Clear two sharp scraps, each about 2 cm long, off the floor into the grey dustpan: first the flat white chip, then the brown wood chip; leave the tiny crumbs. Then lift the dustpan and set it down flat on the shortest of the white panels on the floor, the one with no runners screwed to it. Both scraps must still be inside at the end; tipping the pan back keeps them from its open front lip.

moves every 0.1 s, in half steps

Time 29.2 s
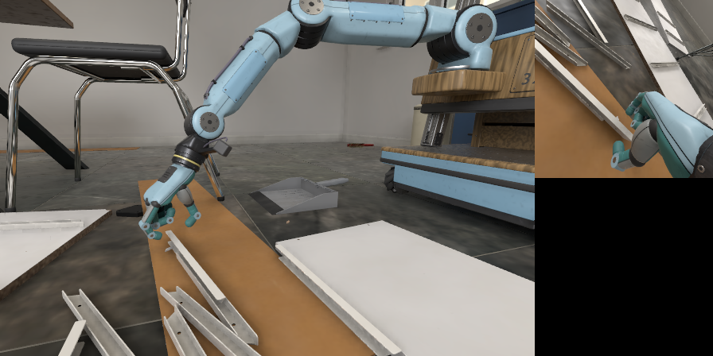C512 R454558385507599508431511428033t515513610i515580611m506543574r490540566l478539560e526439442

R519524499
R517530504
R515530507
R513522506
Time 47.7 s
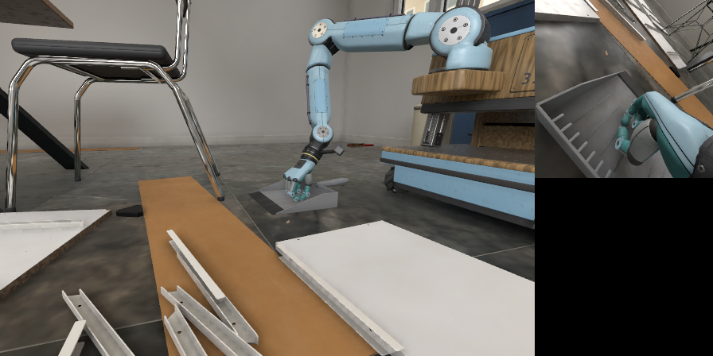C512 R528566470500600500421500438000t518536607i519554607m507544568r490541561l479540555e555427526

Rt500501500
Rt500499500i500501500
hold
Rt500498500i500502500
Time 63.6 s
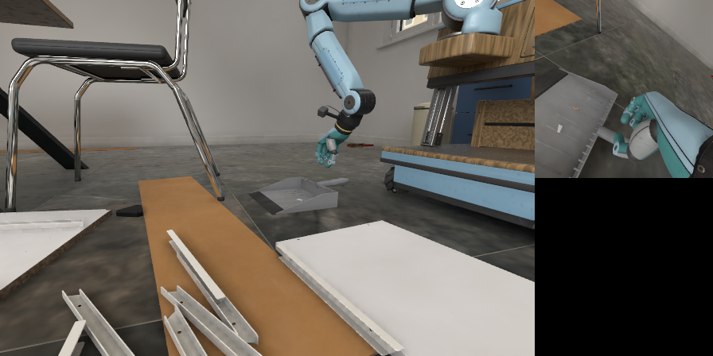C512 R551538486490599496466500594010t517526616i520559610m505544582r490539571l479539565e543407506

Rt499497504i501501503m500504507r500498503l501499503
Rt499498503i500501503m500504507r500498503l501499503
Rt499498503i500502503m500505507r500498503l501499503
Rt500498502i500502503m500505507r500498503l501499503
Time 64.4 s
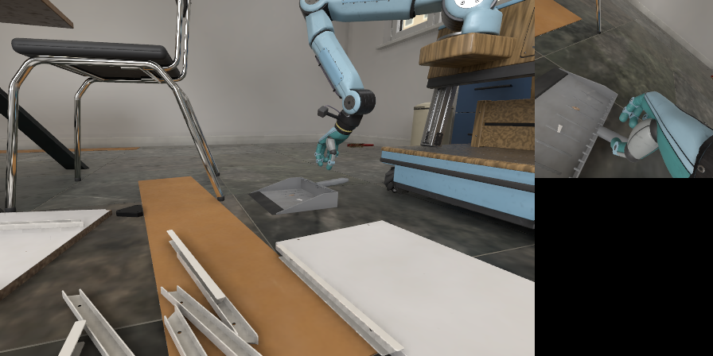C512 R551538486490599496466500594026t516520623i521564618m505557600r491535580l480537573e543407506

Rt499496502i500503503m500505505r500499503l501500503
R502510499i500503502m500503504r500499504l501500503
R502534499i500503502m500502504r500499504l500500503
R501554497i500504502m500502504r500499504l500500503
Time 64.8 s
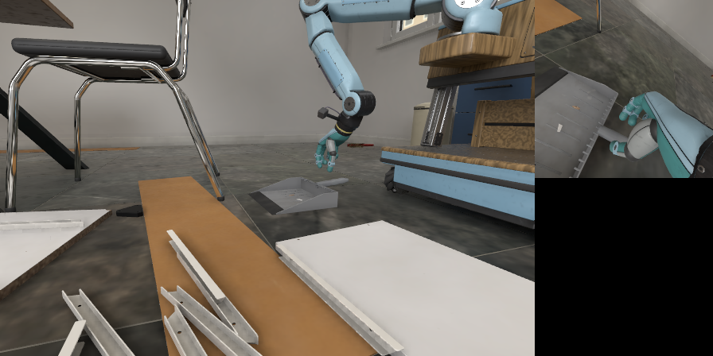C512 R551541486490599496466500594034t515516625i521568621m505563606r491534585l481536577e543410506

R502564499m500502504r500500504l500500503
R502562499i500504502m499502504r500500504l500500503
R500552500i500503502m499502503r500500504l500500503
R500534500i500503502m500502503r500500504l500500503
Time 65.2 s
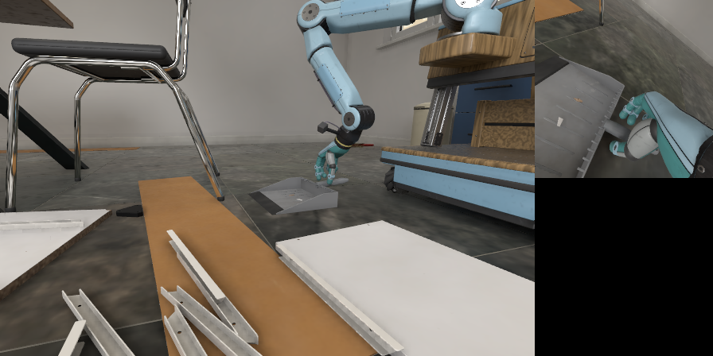C512 R551551486490599496466500594038t515516625i521573624m504565611r491533591l481536581e541420505

R500516500i500504502m500502503r500500504l500500503
R500506500m500502503r500500504l500500503
Rm500502503r500500504l500500503
Rm500502503r500500502l500500503
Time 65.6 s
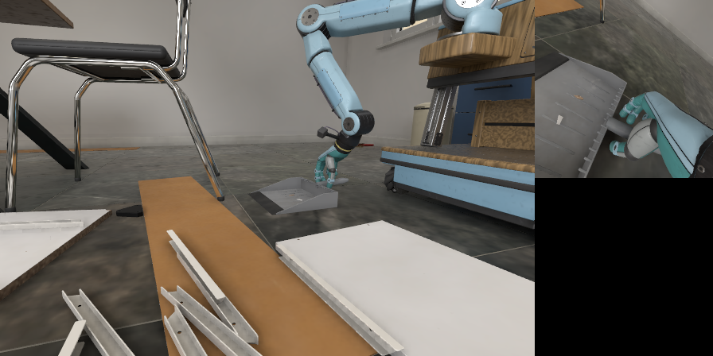C512 R551554486490599496466500594042t515516625i521577626m504568615r491533596l481536585e541423505

Rm500502503l500500503
Rt500508500i500493500m499494502l500501503
Rt499514501i502494501m500492498l500501503
Rt501524497i502487498m500491497l500501503
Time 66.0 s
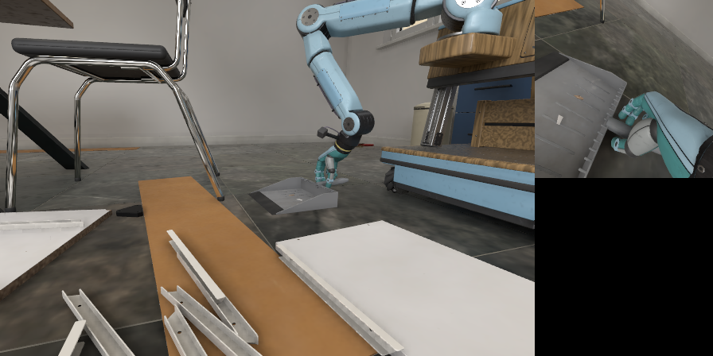C512 R551554486490599496466500594027t514525625i522572626m504563617r491534597l481537589e541423505

Rt502525495i501487497m501491496l500501503
Rt504527492i500487497m501491496l500501503
Rt504527491i499488496l500501503
Rt503527490i499488496
Rt502527490l501501502
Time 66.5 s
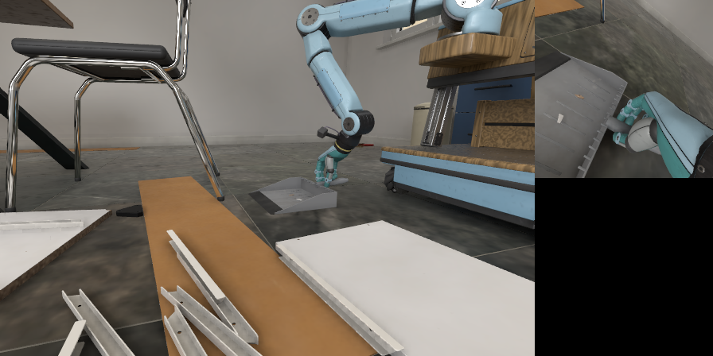C512 R551554486490599496466500594016t515532625i523563624m505563617r491534597l479538593e541423505

Rt501527490
hold
hold
R502488499500500504500e505496513
R502476499497500510500
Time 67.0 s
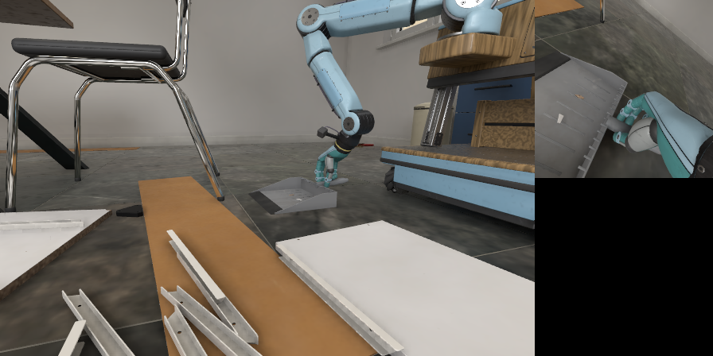C512 R551553486490599496466500594016t515532625i523563624m505563617r491534597l479538593e541423505

R503466501496500512500
R501460502497500514500t503527490
R503458501495500515500
R503456501495500515500r500501502
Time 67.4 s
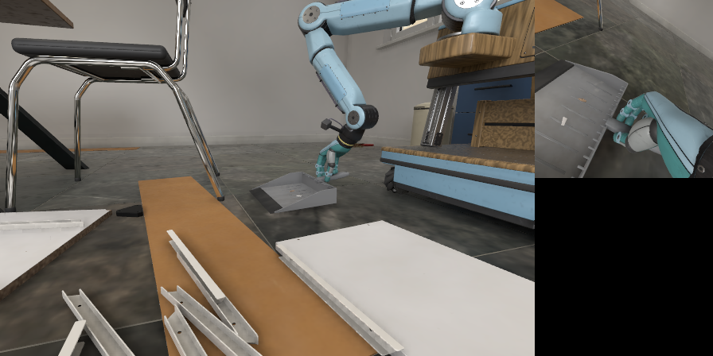C512 R551548486483598494466500594016t514532625i523563624m505563617r491532595l479538594e543420508

R503456501493500515500r499502504
R503460501495500515500t503527490r499504505
R502472499496500512500r499505506
hold
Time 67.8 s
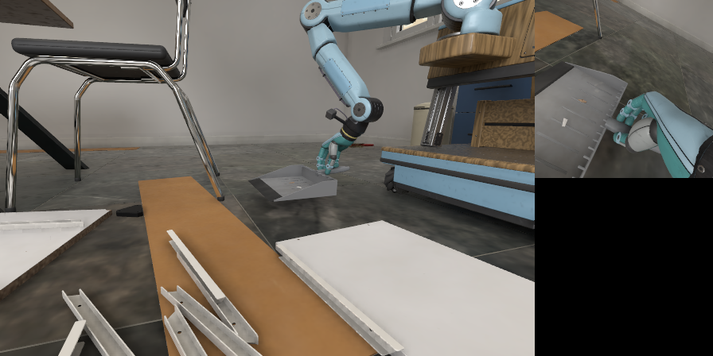C512 R551542486476597491466500594016t514532625i523563624m505563617r490533596l479539594e545416511

hold
hold
hold
R496494491500500504500
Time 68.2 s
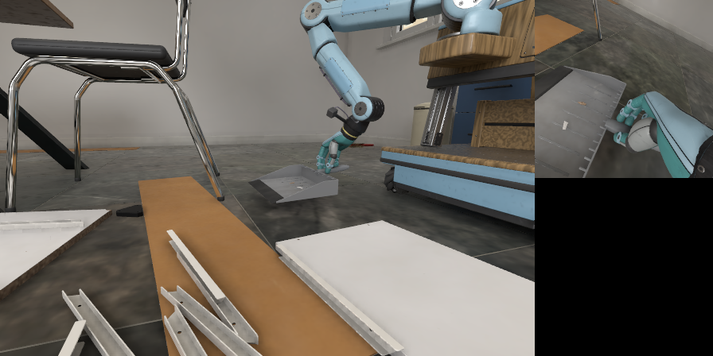C512 R551541486475596491466500594016t513532625i523563624m505563617r490533597l479539594e545416511

R492492479498498505500
R486490463496496508500
R481490454496494508500
R477490440497492510500e482518470
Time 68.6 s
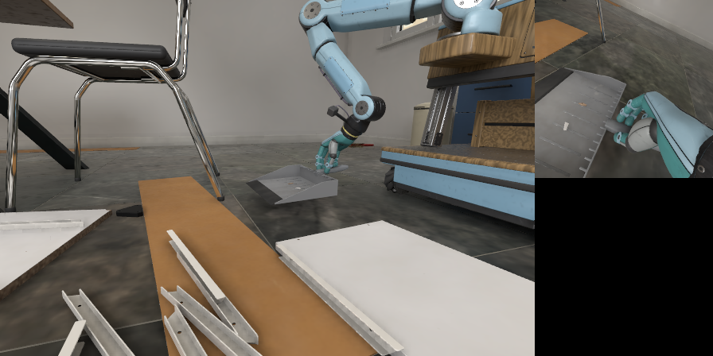C512 R549540481473596489464500593016t513532625i523563624m505563617r490533597l479539594e543417508

R475490428495490510500
R475490416496490512500
R473490405494488513500
R476490407495482510500
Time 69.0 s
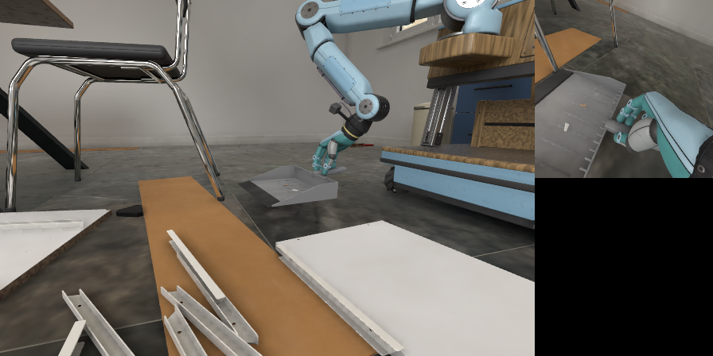C512 R544539467468594486459500591016t513532625i523563624m505563618r490533597l479539594e539420500

R478490412496474508500
R480492420498464505500e479500444
R484494423499460503500e480492448
R485494420499458503500e480486446
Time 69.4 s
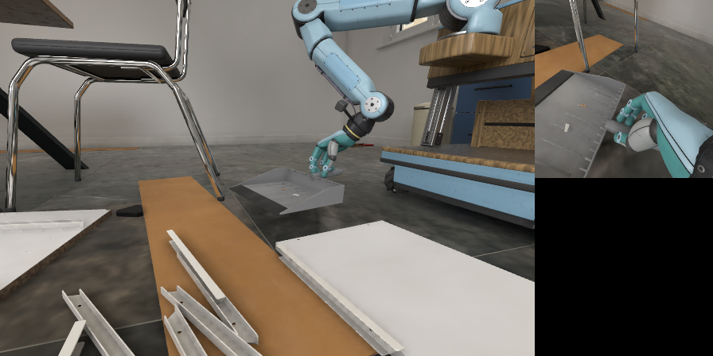C512 R540538453469593479443500582016t513532625i523563624m505563618r490533597l479539594e535421490

R485494416499456503500e481488439
R486496411499456503500e481486439
R487496409498456501500e486488435
R490496405498456501500e487486437
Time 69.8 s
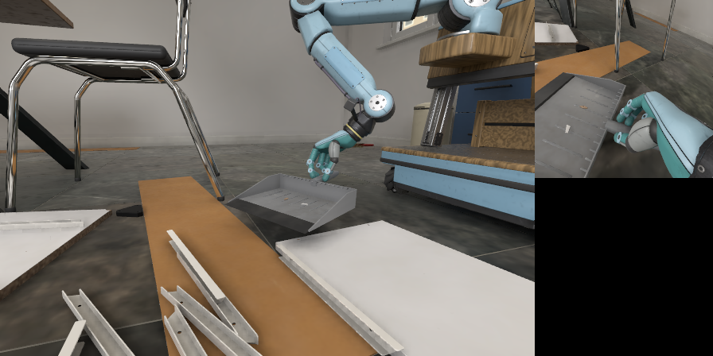C512 R538538438476593472424500565015t513533625i523561624m505564618r490534598l479539594e532419479

R493496407500456500500t506526491i499492497r501499498e489486438
R496498405500458500500i499496498e489486438
R501498406500458500500t503510495i499495498e493492436
R507498405500458500500e494492438
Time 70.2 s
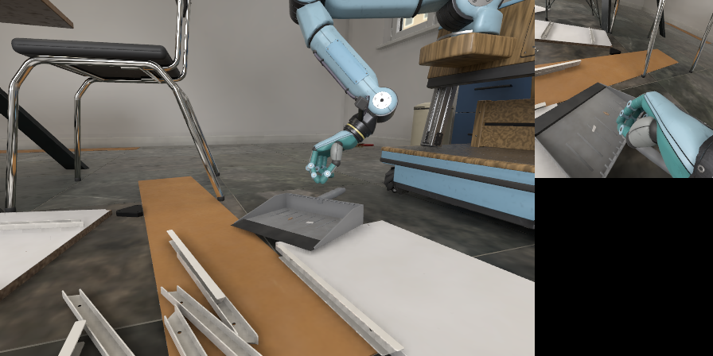C512 R537538422484593467410500545000t516549620i522557622m505555613r491534597l479538594e530416468

R510498407500456500500
R512498408500456500500
R517498408500456500500
R523496408500456500500
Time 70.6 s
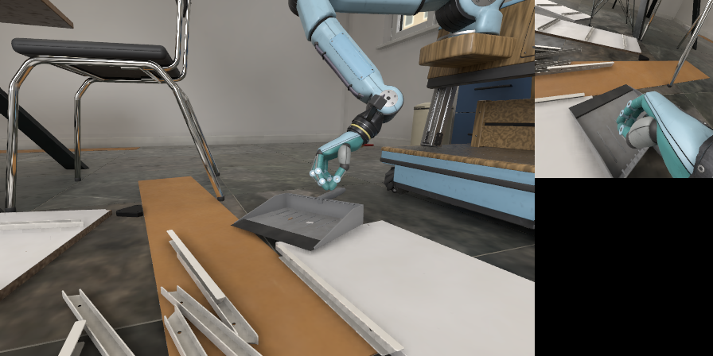C512 R539538406493593464402500521000t516549620i522557622m505555613r491534597l479538594e529415458

R527496408502456499500
R531498411502458499500
R531498413500458500500
R533498417500460500500
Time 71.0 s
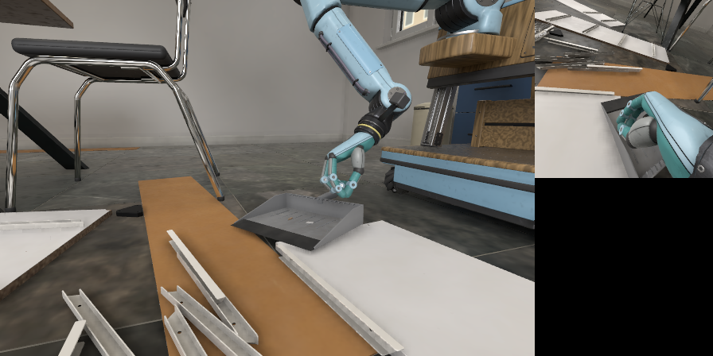C512 R544538391502593464400500496000t516549620i522557622m505555613r491534597l479538594e530412446

R532496420500460500500e508492448
R530496427500462500500e508492454
R525498435501466502500e507494461
R521502447501470502500e506496466
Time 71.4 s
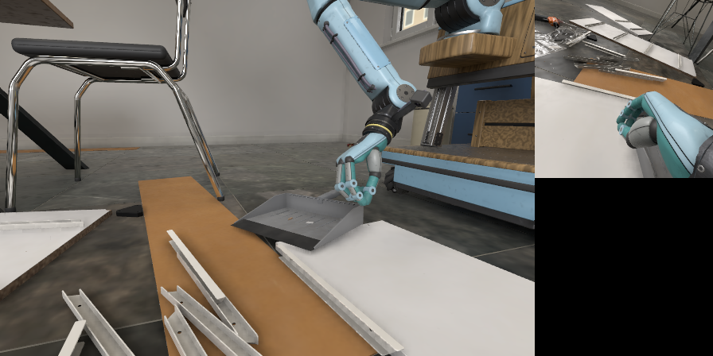C512 R549538378510593466404500474000t516549620i522557622m505555613r491534597l479538594e531411438

R518508457503474501500
R516518468507480502500
R516530475512484504500
R511534485514490508500
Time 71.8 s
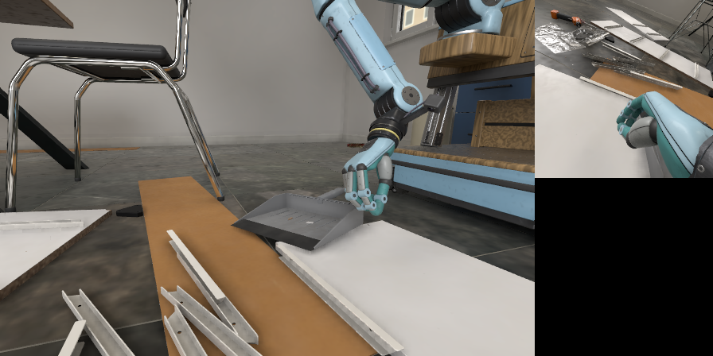C512 R552541372513595470408500461000t516549620i522557622m505555613r491534597l479538594e532411430

R510534492514492508500
R503528497513496506500
R502524499513498506500
R502516499
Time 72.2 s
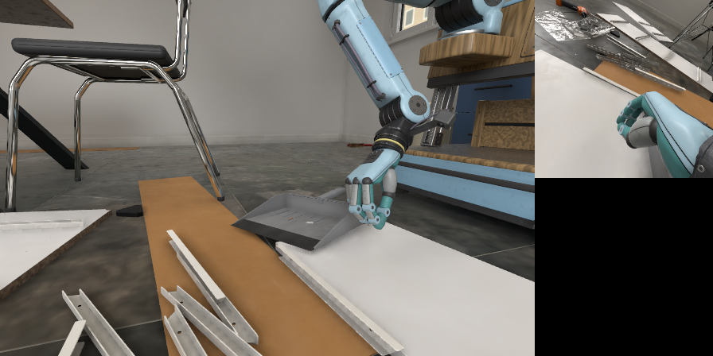C512 R553547371510597478409500458000t516549620i522557622m505555613r491534597l479538594e534414422

R502512499506500504500
hold
R500502500503500501500
hold
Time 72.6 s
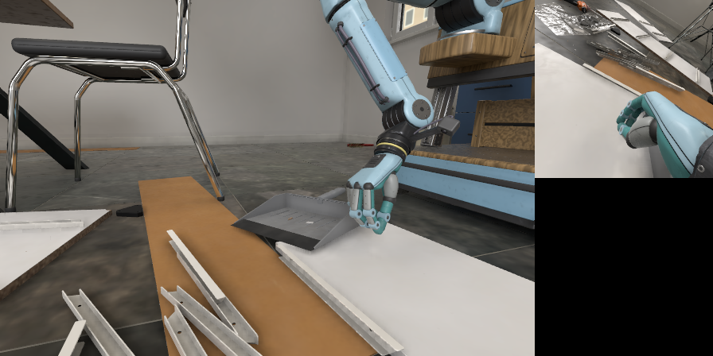C512 R553549371509598481409500458000t516549620i522557622m505555613r491534597l479538594e535415420

hold
hold
R501478502503508501500
R500456506504518500500
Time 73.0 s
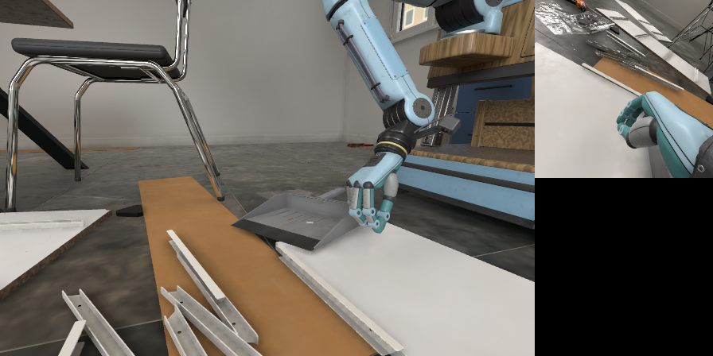C512 R553547372508598482408500460000t516549620i522557622m505555613r491534597l479538594e535414419

R498436522507530502500
R493430543509540501500
R489444566511550500500
R484464583515558499500
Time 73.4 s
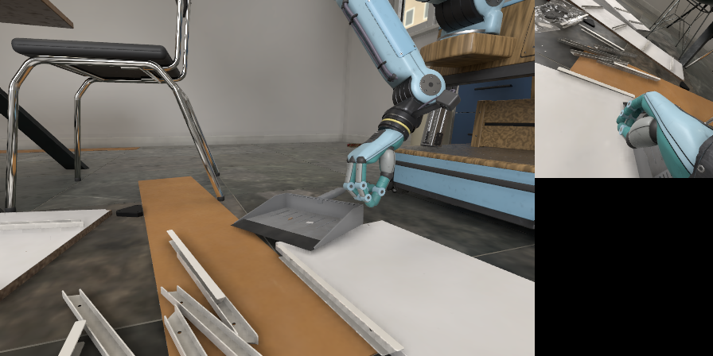C512 R552537379504599485401502483000t516549620i522557622m505555613r491534597l479538594e537404419

R480484601515562499500e490488531
R478496617516562496500
R475502631516562496500
R474504634513560495500e479500568
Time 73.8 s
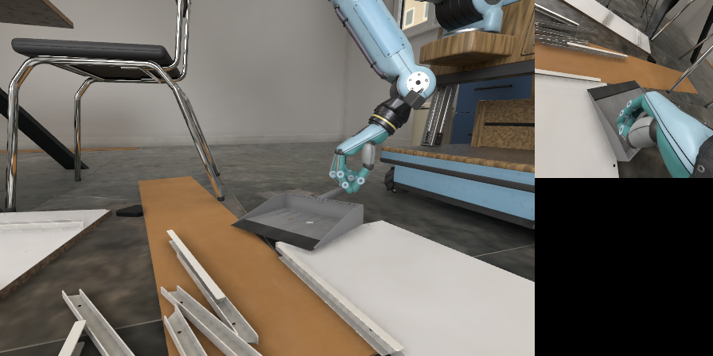C512 R548536399502600492402504519000t516549620i522557622m505555613r491534597l479538594e535403426

R474502634512560493500e480496576
R475502631512558493500e482492584
R477500620512554491500
R477500609510550492500
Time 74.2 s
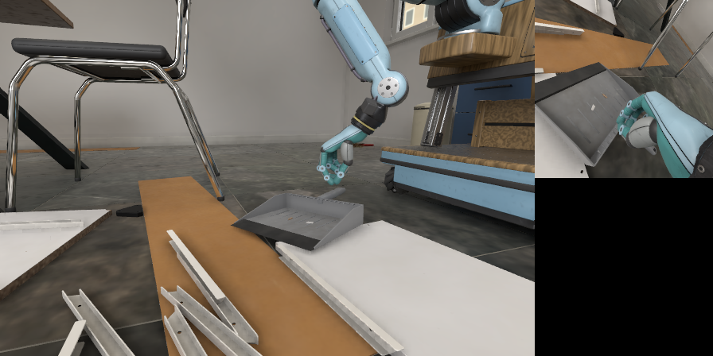C512 R544537421505600498414506550000t516549620i522557622m505555613r491534597l479538594e532402439

R480500593508542493500
R483500581506536493500
R488500564505528496500
R489500549503522497500
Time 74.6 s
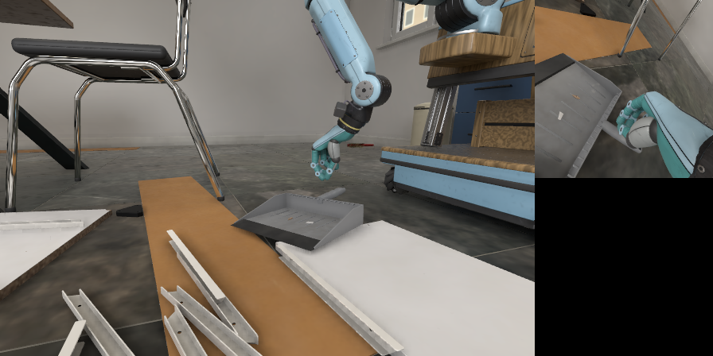C512 R542537434508600499426507567000t516549620i522557622m505555613r491534597l479538594e532399449

R493500528
R497498514
hold
hold
hold
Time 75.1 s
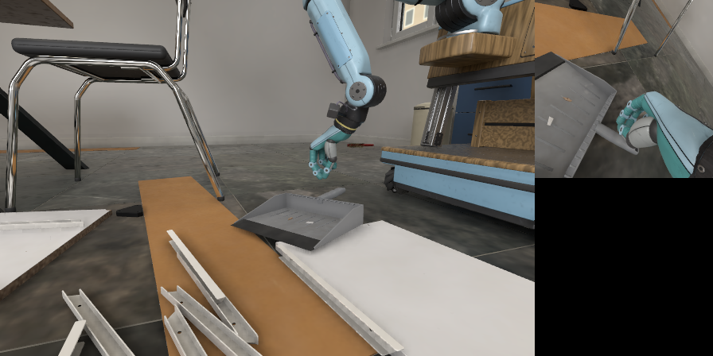C512 R541538437509600500429507570000t516549620i522557622m505555613r491534597l479538594e532399451

R500498500t500489504i499502502m500495501r500496493l501502502
Rt501478505i499512503m499510506r500495492
Rt501478504r500496493
Rt499481502i499510501m499511506r501498494
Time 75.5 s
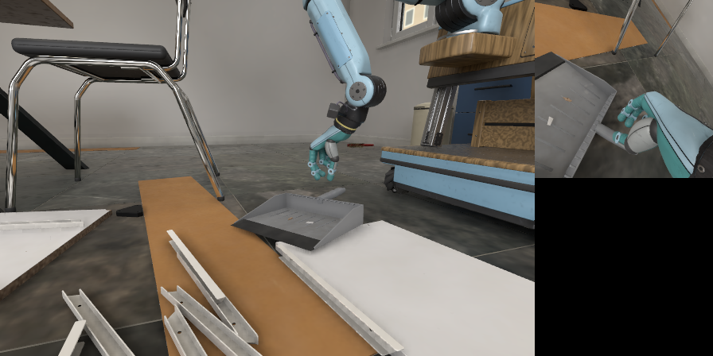C512 R541538437509600500429507570021t517529625i521568625m504563619r491530590l478539595e532399451

Rt498484500i499509501m500512504
Ri500509501m500511504r500500496
Ri500507500m500510503r500500496
Rt500498500m500506503r500500496
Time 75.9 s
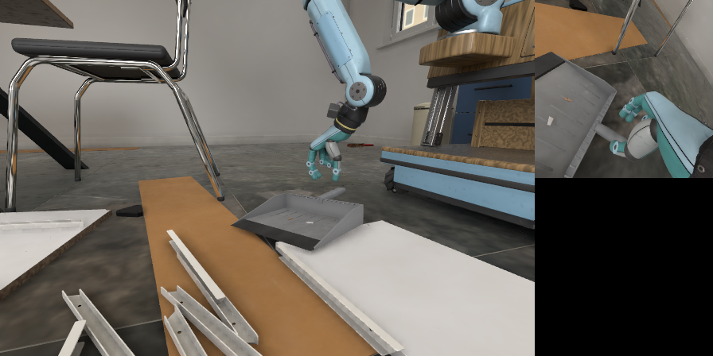C512 R541538437509600500429507570045t515516624i521577626m504575624r491530585l478539595e532399451

Rr500500496
Rm500502501r500501496
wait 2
R502516499e495524504
R501536497
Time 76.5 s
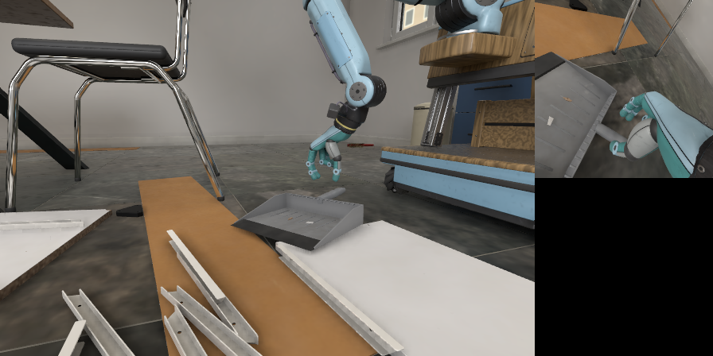C512 R541538437509600500429507570047t515516625i521578625m504578625r491531580l478539595e531399451

R502554495500502500500
R502560495
R503558497
R501550497
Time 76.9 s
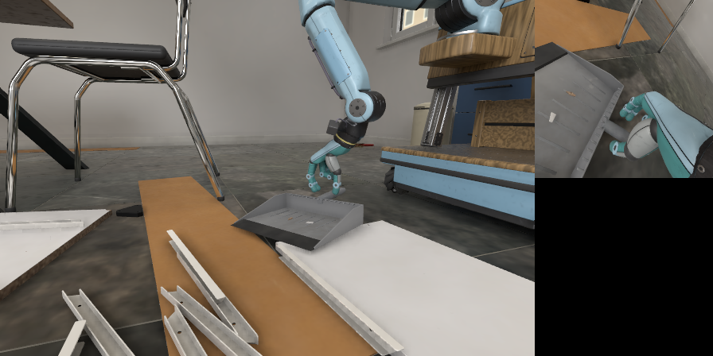C512 R541548436509600500429507570047t515516625i521578625m504578625r491531580l478539595e530410450

R501540497
R501530497
hold
hold
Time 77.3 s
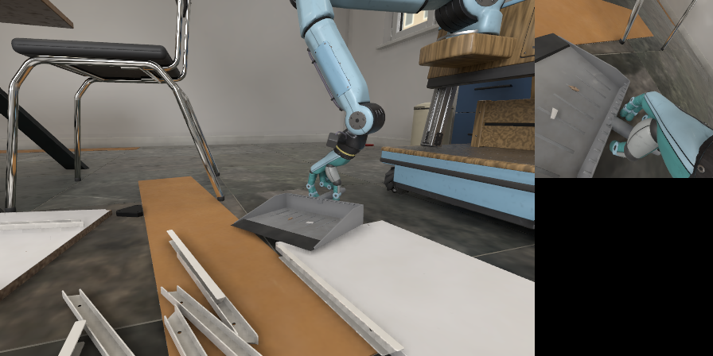C512 R541554436509600500429507571047t515516625i521578625m504578625r491531580l478539595e529416449

R500500500
hold
hold
Rt500517500i501494501m499494502
Rt500521498i502489499m500489497
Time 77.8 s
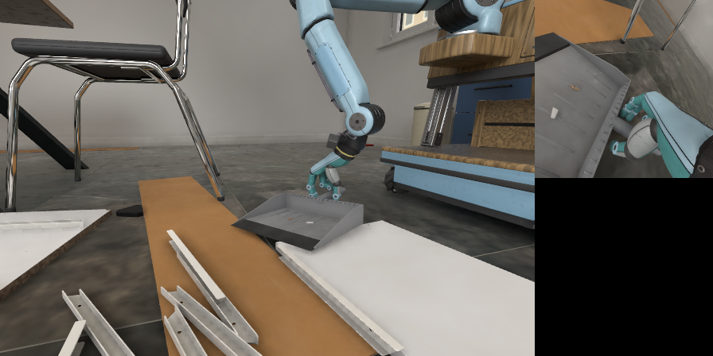C512 R541554436509600500429507571043t515519625i521577625m504577626r491531580l478539595e529416449

Rt501524496i501487498m500488496
Rt503525493i500487497m501488496
Rt504524491i500488496m500488495
Rt503525491
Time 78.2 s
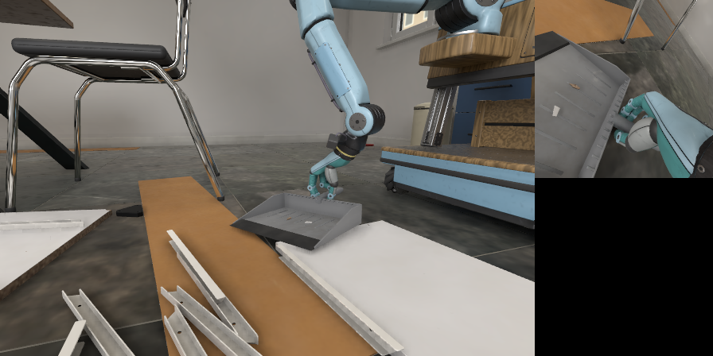C512 R541554436509600500429507570017t515536624i523567624m504568623r491531580l478539595e529416449

Ri499488496
Rt502526490
hold
hold
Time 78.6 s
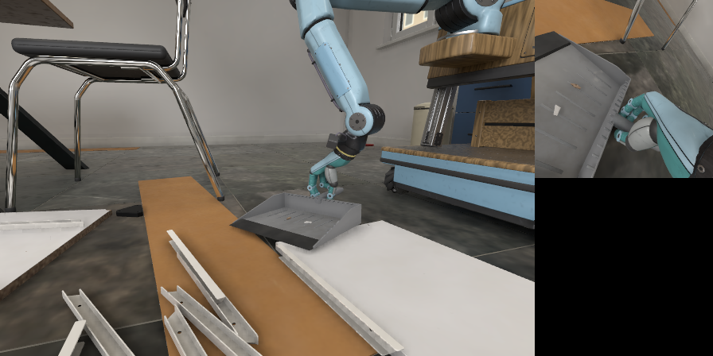C512 R541554436509600499429507570016t515537624i523568624m503568623r491531580l478539595e529416449

R500488500498500505500
R500478500495500510500
R503468501494500513500e500488517
R503464501492500514500e501484515
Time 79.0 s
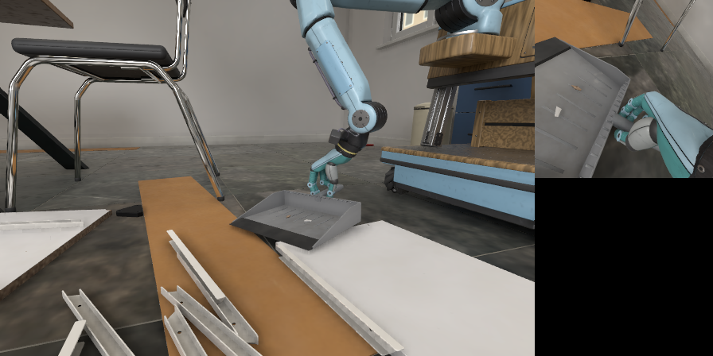C512 R541552436505600497429505570016t515537624i523568624m503568623r491531580l478539595e529415450

R503462501492500514500e502486516
R503462501492500514500t504525490
R503462501493500515500l501503502
R503464501492500514500t505525489l501504503
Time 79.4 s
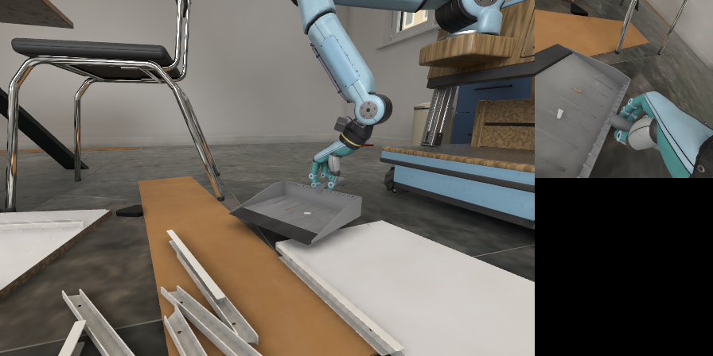C512 R542546436498600494429503570016t515536624i523568624m503568623r491531580l479538594e529412452

R500472500493502511500l500505504
Rl499506505
Rl498506505
hold
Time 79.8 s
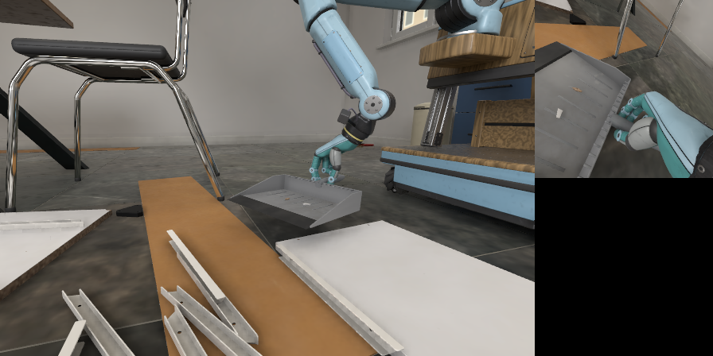C512 R541543436494599492429501570016t515536624i523568624m503568623r491531580l479541596e530410453

hold
R503494490497496503500
R507490478495494504500
R510486464493490503500
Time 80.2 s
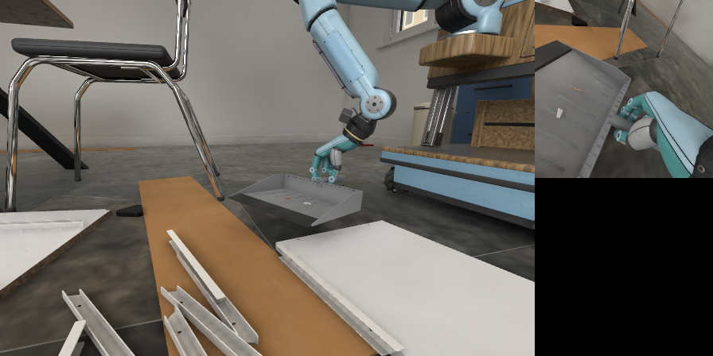C512 R542542434493599491428501569016t515536624i523568624m503568623r491531580l479541597e530410452

R511484455491490504500
R511486449491486504500
R512488446493480503500
R512490446494472502500
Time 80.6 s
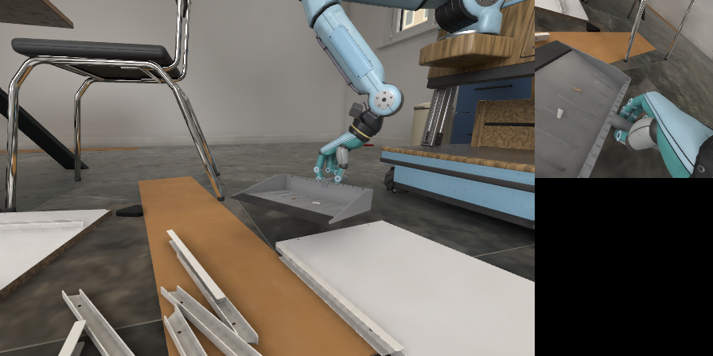C512 R543541426493599486423504563016t515536624i523568624m503568623r491531580l479541597e530409448

R512494446497464503500e502498465
R512496442499460503500e503500463
R514498435499458503500e505500456
R514498430498458501500e508498452
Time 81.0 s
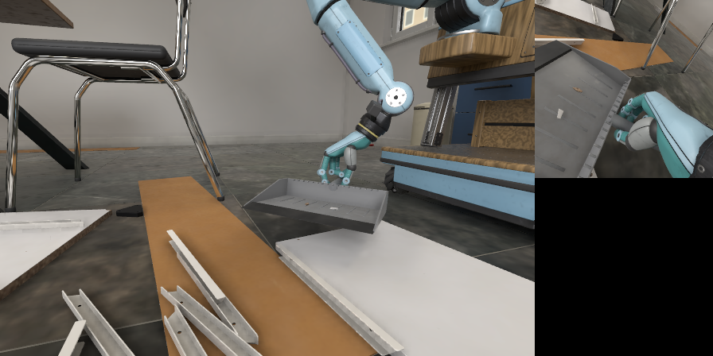C512 R545540417496599484411503545016t515536624i523568624m503568623r491531580l479541597e531409441

R516498428498458501500e509496450
R516498428498458501500e510494452
R517498425498458501500e510496453
R517498425498458501500e512494453
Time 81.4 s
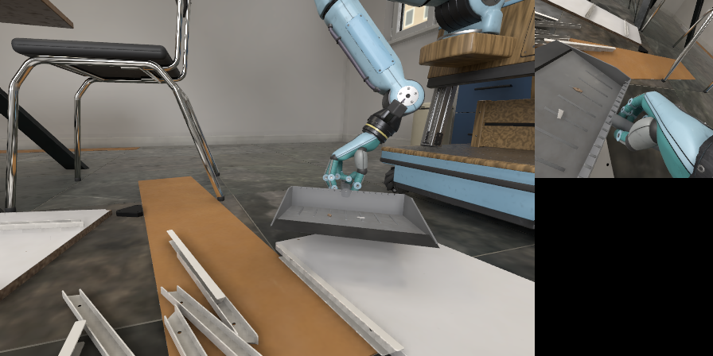C512 R548541404500599484403504522016t515536624i523568624m503568623r491531580l479541597e532408432

R515498426498458501500e512492457
R515496426498458501500
R515498426498458501500
R517498427498458501500
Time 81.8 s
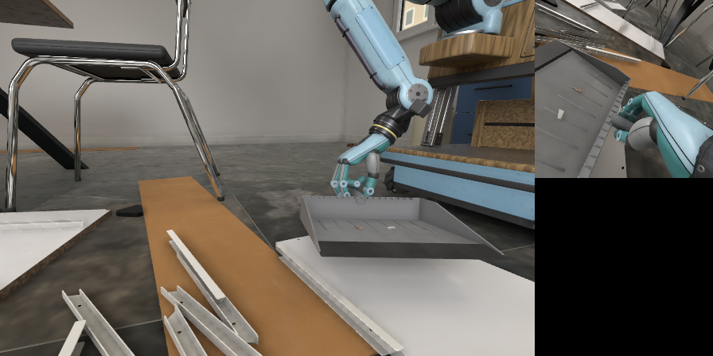C512 R551541392504599485400504498016t515536624i523568624m503568623r491531580l479541597e535407424

R516498428496458501500
R514498435496460501500
R511498445498462501500
R509498456498464501500e506494487
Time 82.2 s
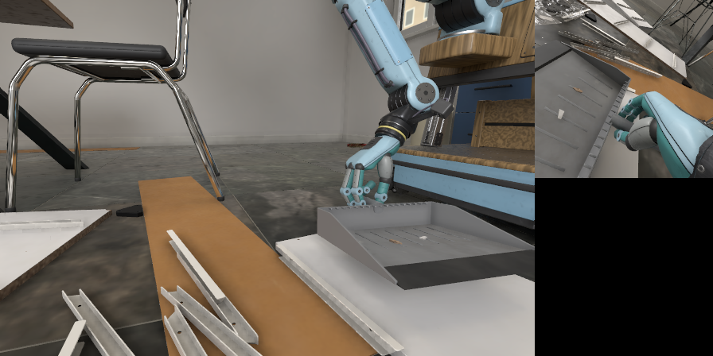C512 R553541380507599486403503474016t515536624i523568624m503568623r491531580l479541597e537406417

R507500463498468501500e500496494
R508508465500476500500e505504485
R509516462503486501500e511512468
R506528470505492502500e512522463
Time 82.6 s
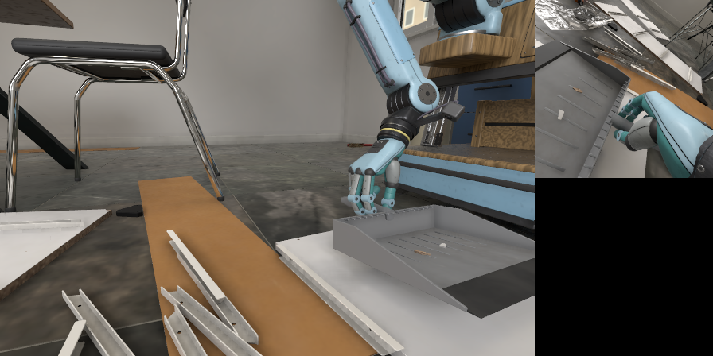C512 R554543374509599488409503460016t515536624i523568624m503568623r491531580l479542597e539406413

R504534482508496504500e512526463
R502534493508498504500e510530470
R503530497508500504500e511530472
R501522497506500504500e507524480
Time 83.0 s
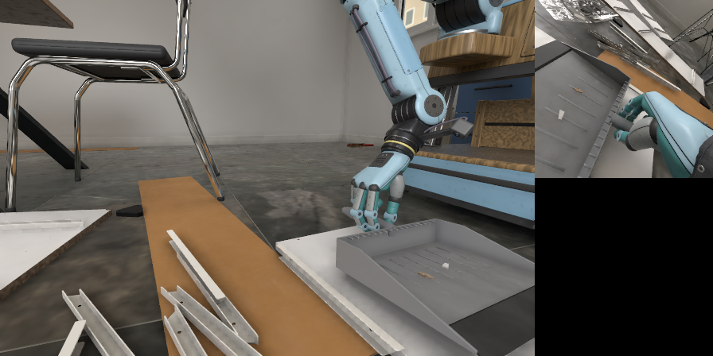C512 R555549372507600494409504458016t515536624i523568624m503568623r491531580l479542597e541410407

R501516497505500502500
hold
R500502500
hold
